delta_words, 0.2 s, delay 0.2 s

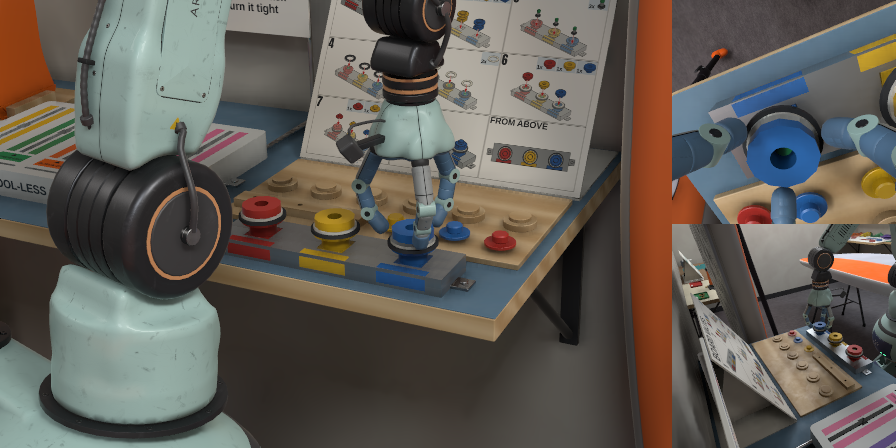R 64 516 1152, 0 100 0, -18 0 98, 55, tips 0 -35 146, 31 18 146, -31 18 146. Camera 1431, -2 41 91, 100 4 0

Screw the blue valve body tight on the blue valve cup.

R ccw 50 open 1t500500500i500500500m500500500
